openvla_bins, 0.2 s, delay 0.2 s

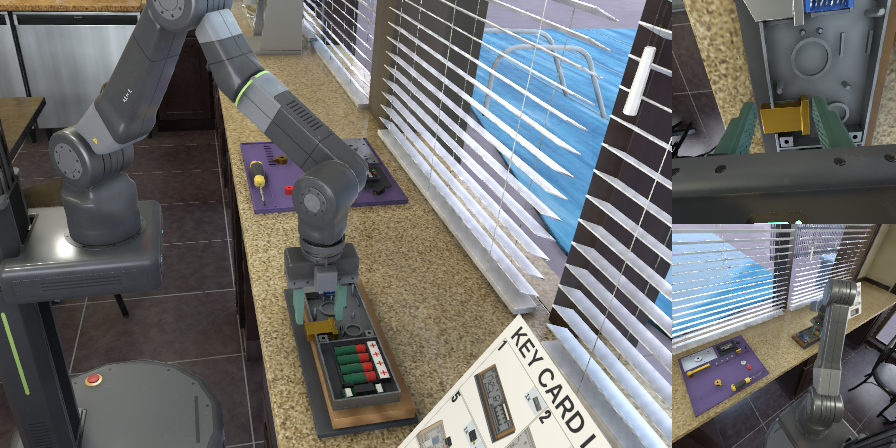R -28 147 946, -5 86 51, 98 -7 21, 54. Base. Camera 1544, 5 -86 -51

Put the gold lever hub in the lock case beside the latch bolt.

128 128 128 128 128 128 126 128 128 128
